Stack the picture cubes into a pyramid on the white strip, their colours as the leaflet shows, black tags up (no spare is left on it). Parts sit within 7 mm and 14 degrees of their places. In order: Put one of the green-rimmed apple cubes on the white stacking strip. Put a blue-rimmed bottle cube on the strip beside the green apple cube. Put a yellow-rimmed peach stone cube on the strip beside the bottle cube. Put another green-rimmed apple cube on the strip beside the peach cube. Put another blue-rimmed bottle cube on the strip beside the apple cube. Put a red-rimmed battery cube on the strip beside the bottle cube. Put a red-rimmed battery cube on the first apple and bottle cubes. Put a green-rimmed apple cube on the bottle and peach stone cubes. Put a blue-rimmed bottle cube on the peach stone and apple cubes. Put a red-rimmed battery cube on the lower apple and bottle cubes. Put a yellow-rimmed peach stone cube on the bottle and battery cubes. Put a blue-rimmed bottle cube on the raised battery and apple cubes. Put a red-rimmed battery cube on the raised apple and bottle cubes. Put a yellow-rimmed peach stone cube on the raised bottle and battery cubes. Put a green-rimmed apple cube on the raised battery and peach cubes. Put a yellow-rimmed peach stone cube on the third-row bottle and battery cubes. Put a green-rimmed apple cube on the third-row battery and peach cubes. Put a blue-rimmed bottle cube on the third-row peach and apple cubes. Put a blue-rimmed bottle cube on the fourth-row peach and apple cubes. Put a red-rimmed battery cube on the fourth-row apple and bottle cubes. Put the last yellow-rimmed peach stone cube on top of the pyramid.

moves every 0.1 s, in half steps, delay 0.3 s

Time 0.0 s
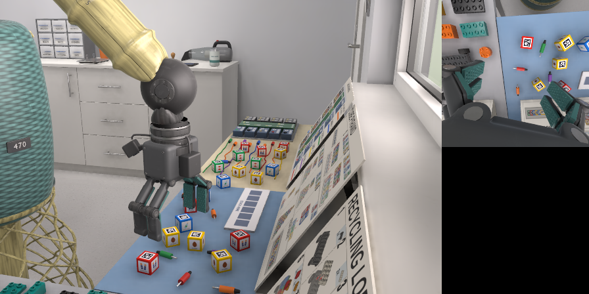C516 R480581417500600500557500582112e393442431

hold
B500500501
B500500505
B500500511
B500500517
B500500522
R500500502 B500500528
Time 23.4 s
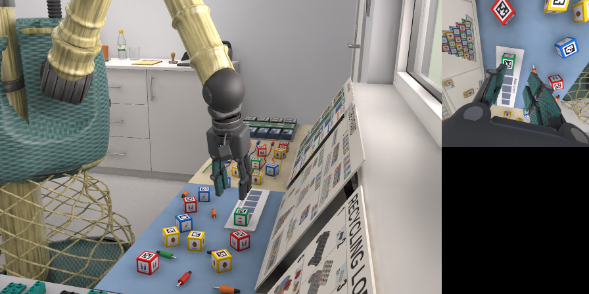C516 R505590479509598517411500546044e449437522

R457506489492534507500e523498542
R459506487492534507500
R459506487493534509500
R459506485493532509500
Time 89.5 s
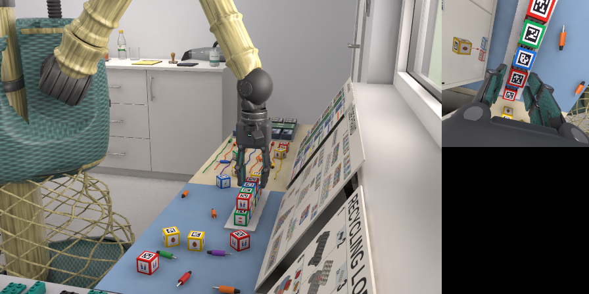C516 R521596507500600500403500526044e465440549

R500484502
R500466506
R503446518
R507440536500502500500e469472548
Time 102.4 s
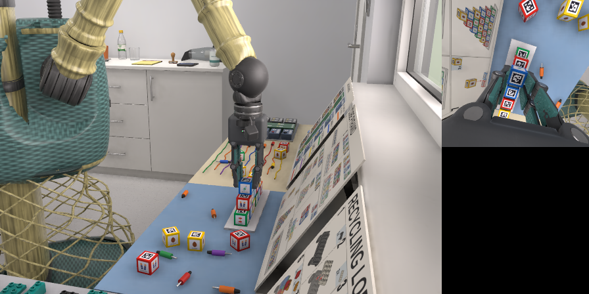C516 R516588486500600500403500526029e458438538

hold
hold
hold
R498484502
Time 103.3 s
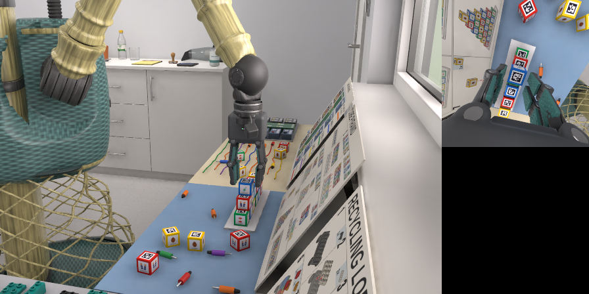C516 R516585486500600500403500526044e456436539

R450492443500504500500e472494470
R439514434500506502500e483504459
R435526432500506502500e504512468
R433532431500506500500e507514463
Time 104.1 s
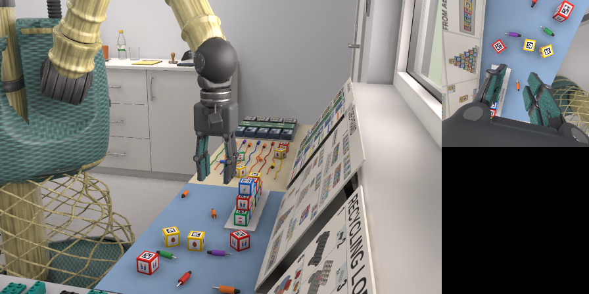C516 R495578463500600500405500532044e447433529

R433534431500506502500e505526452
R437532430500506500500e505528454
R441532434498506500500e494524446
R446534444498504500500e488524447
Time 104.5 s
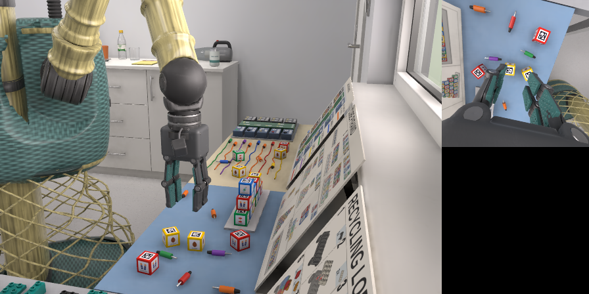C516 R480586447500600500407500536044e446438518

R463530464498502500500
R483526485
R496512498
R498502502
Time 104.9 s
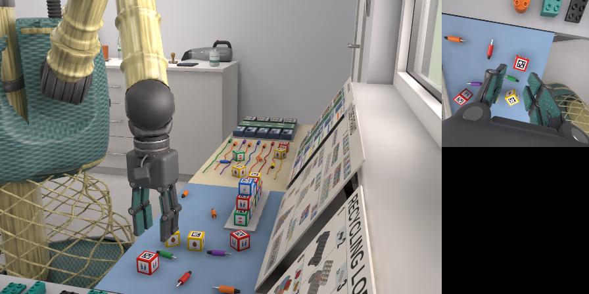C516 R468593435500600500408500539044e445443508

hold
hold
hold
hold
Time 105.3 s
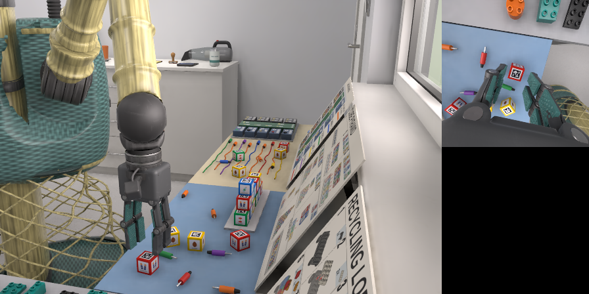C516 R466597432500600500408500540044e444445505

R504518504
R506534506
R504538504
R502528502
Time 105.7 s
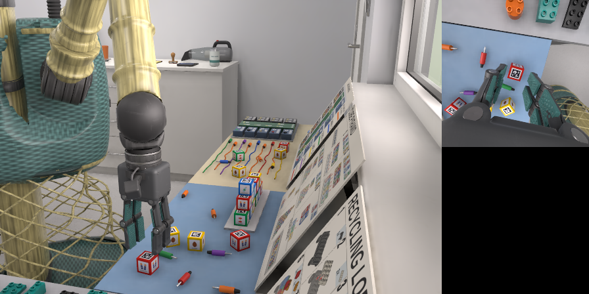C516 R466597432500600500408500540044e444445505

R500514502
hold
hold
R498494502500500500477
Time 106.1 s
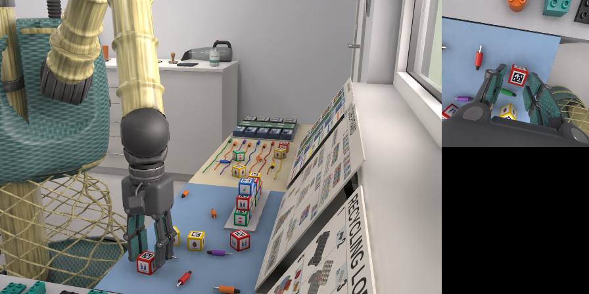C516 R467604433500600500408500540044e446449501

hold
R498500500
hold
hold
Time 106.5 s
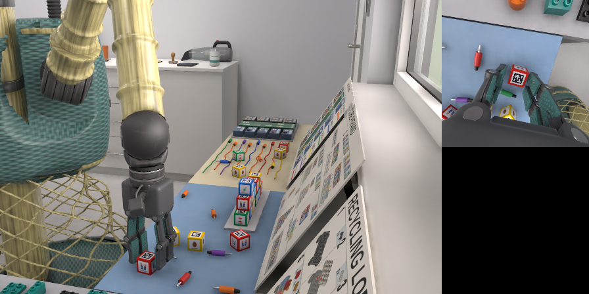C516 R467605433500600500408500540042e446449501

hold
R502486504
R509468511
R529454538500496500500e509472549
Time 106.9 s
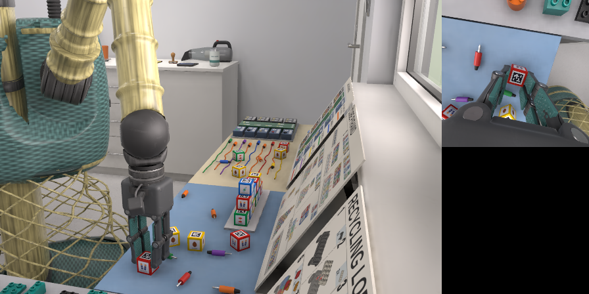C516 R467604433500600500408500540029e446449501

R549450565500494500500e521468567
R560452578498494500500e525470572
R560458584500496500500e525478570
R564460586502496500500e523482569
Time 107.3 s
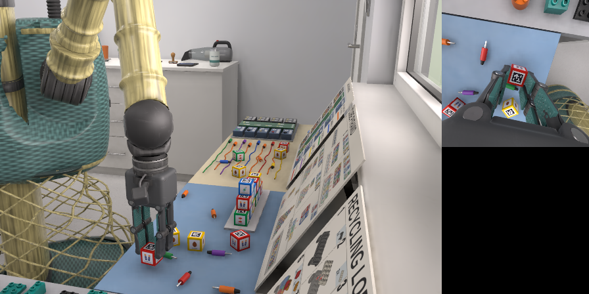C516 R470599436500600500408500539029e446445507

R568462581502494500500e521484565
R570466577502494500500e519484567
R567470575502494500500e517486569
R568466579502494498500e513486571
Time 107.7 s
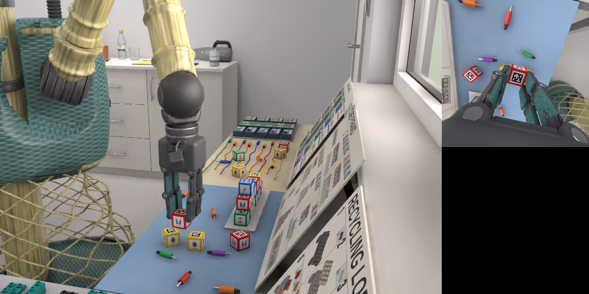C516 R484589454500600499406500535029e452438525

R564460584502494498500e509486572
R564462582500494500500e507488570
R566468578500494500500e507492566
R561480574502496500500e512498555
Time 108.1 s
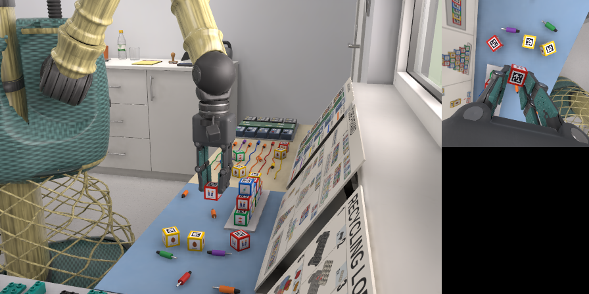C516 R501581474500600500405500530029e456434546

R551496563502496500500e515504539
R533514540e515508515
R515526515e514510497
R504518504e507506491
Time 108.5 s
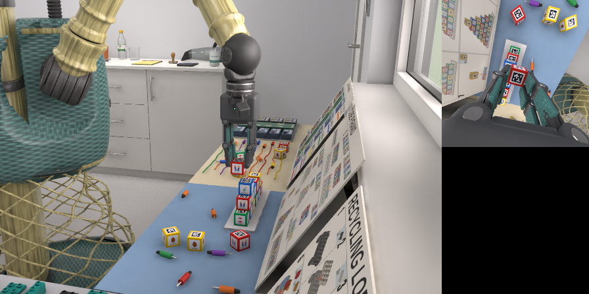C516 R514575491499600499404499526029e459434559

Re502500494
hold
hold
R498500498
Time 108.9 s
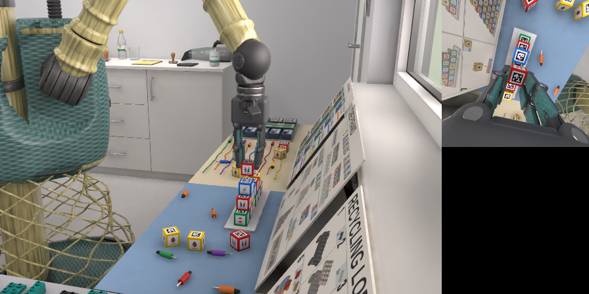C516 R517579494499600500403499526029e462435558

hold
hold
R498498498
R498500498
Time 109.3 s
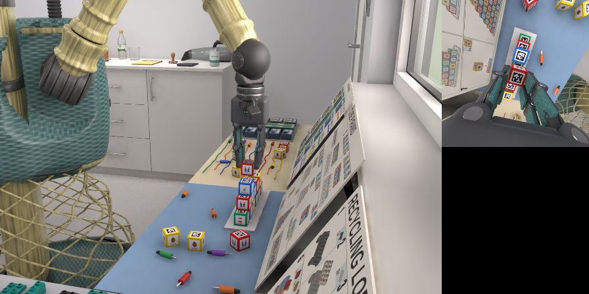C516 R517579494500600500403500526029e461435558

hold
hold
hold
R502518506
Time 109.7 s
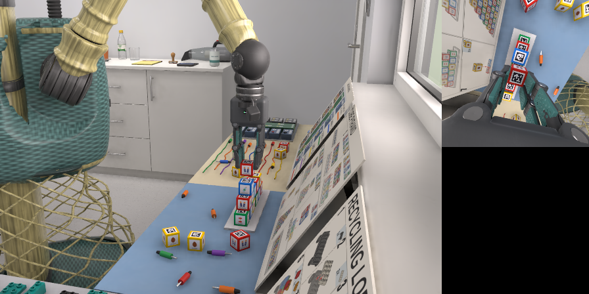C516 R517579494500600500403500526029e461435558

R505536508
R504538506e519516491
R500530504e515514491
R498520502500500498500e509508491
R498510500500500498515
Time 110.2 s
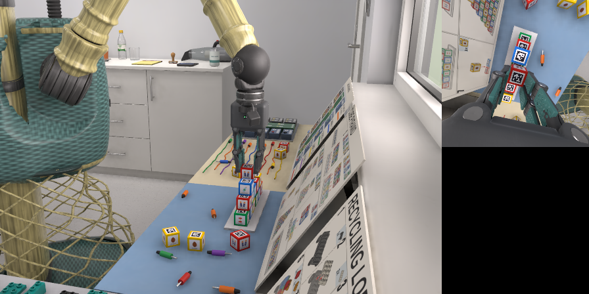C516 R518584495499600500403499526029e464438556

R500504500
hold
hold
hold
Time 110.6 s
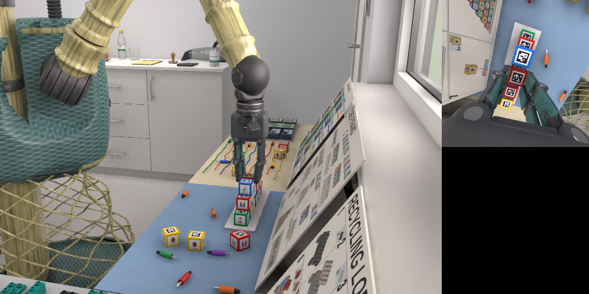C516 R518588495500600500403500526034e466439555

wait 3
R500500502
hold
R500498502
R500498502
hold
R500496500
R500484500
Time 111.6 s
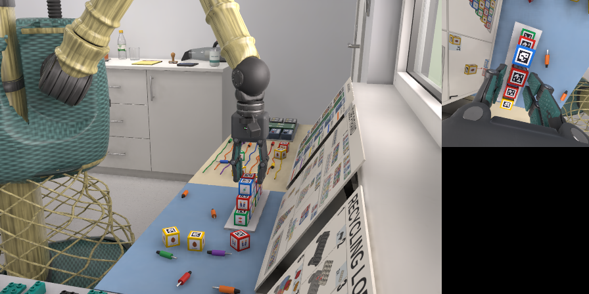C516 R518588495500600500403500526044e466439555

R498468502
R492446507500502500500
R483434515500504500500
R466454536500510500500e466474555
R456488555500518502500
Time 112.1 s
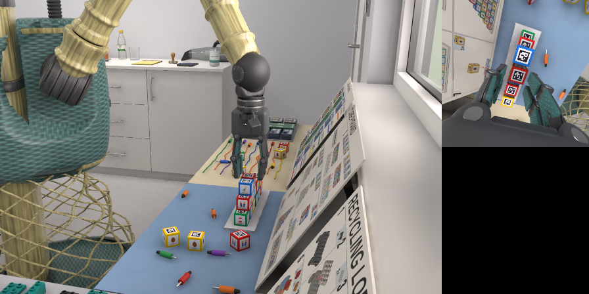C516 R518585495500600500403500526044e464437556

R469514574500520502500
R486526589500522500500e503502568
R501532598500522500500e513510575
R511532597500522500500e517516573
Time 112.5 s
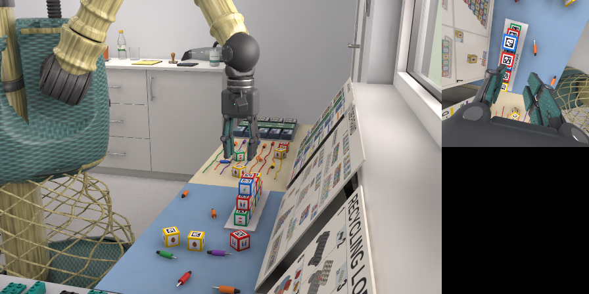C516 R511576503500600500406500533044e457432567

R513534597502524500500e517520573
R513534597502524500500e513522571
R515532597502522500500e511522571
R515532597502520500500e509524572
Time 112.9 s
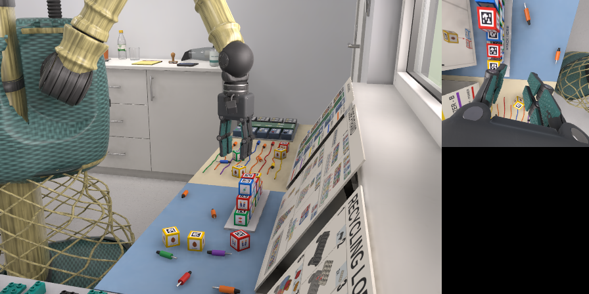C516 R511583526500600499414500551044e459435587

R512534589502520500500e509524566
R510536580502518500500
R508532552502512500500
R504526522
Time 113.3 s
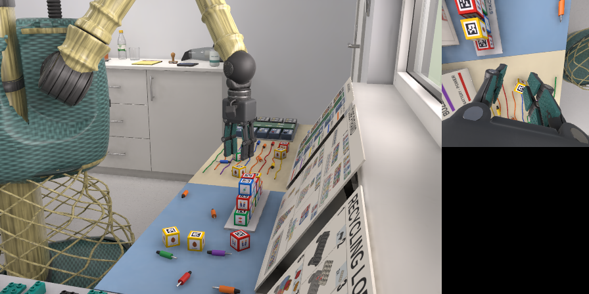C516 R514591547500600499424500565044e462440604

R502514506
R500504500500500498500
hold
hold
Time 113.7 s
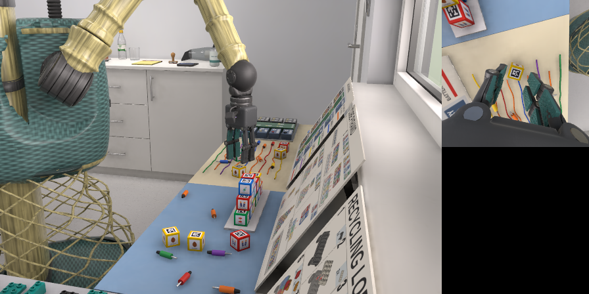C516 R515597556499600500429500570044e464443608

hold
hold
R502514500
R506532498500502500500
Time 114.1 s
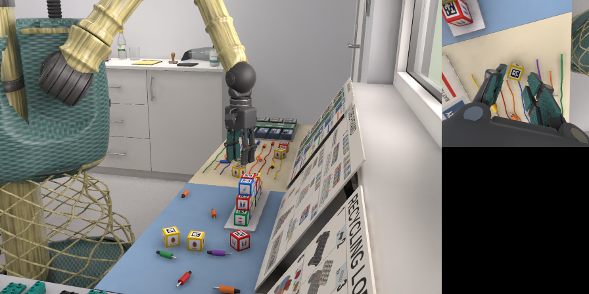C516 R515597556500600500429500570044e464443607

R506536498e529518488
R500526500e522514492
R498512502e510506493
hold
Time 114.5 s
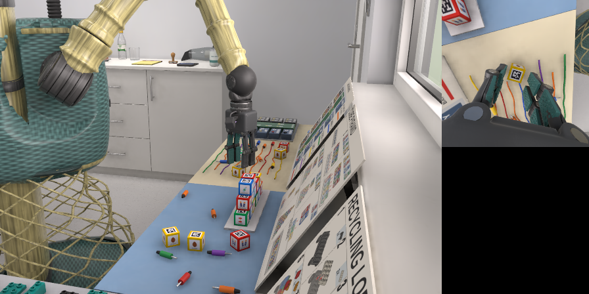C516 R516602556500600500429500571044e469446605

hold
R498498500500500500477
hold
R500500500
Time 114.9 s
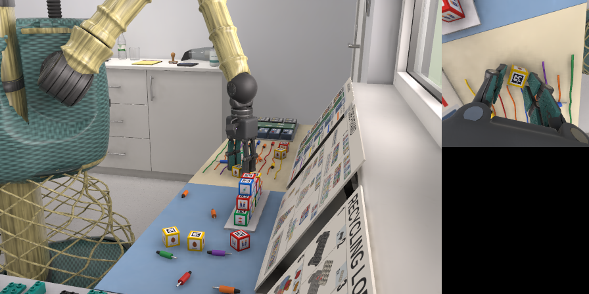C516 R516604556500600500429500571044e470446604

hold
hold
hold
hold
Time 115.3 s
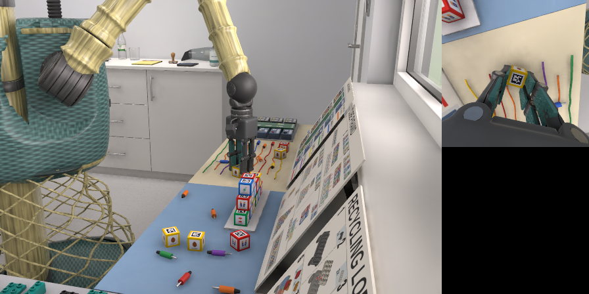C516 R516604556500600500429500571029e470446604

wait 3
R500486496500498500500
R501470488500496500500
R503454462500488500500
R505448431500480500500e485476461
R506452413500476502500e490478447
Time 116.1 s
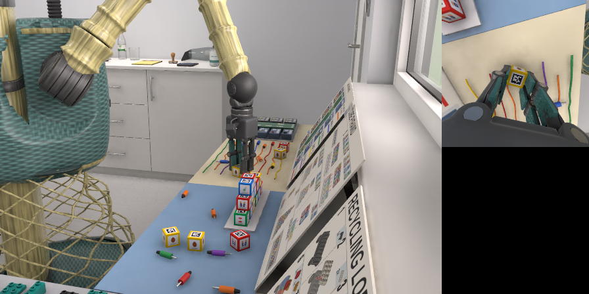C516 R516603555500600500429500570029e469446604

R508454407500474500500e491478434
R507456405498472500500
R505454403498472500500
R505456403498474500500e489484431
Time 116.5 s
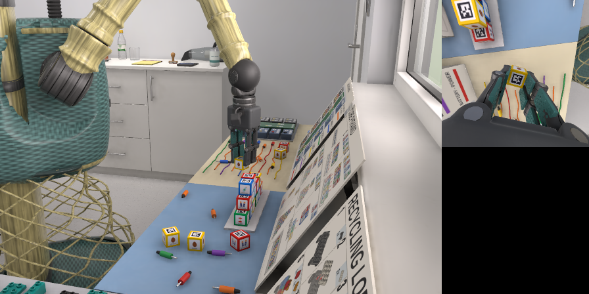C516 R517593542500600500420500560029e465440595

R505456401498474500500e489488435
R506462411498476500500e492492438
R505470423500478500500e492494444
R502490448498484500500e499500458
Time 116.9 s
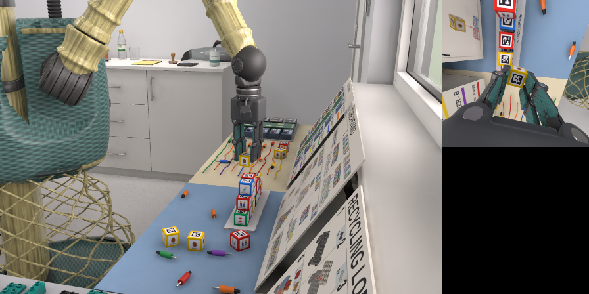C516 R519583521500600500409500542029e463436579

R502508474498492500500e506506474
R501510492
hold
hold
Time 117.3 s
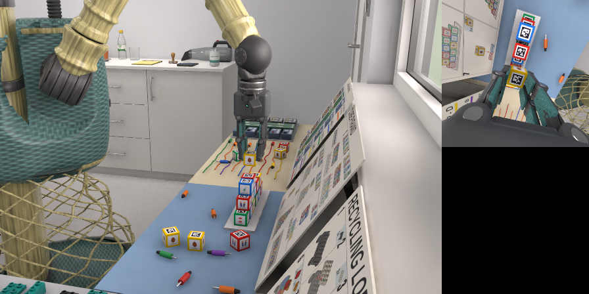C516 R520577504500600500404500527029e461434566

hold
hold
R502498502
R500508502500498500500
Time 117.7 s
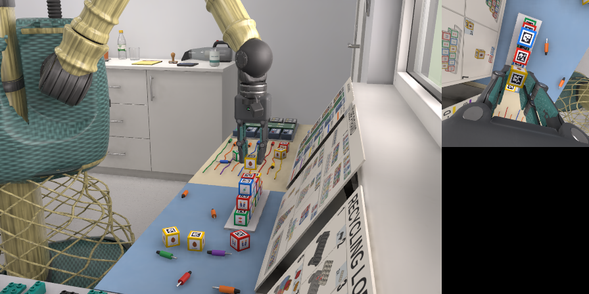C516 R520579503500600500403500526029e462435565

R500528502
R500540500
R500538500
R500526500
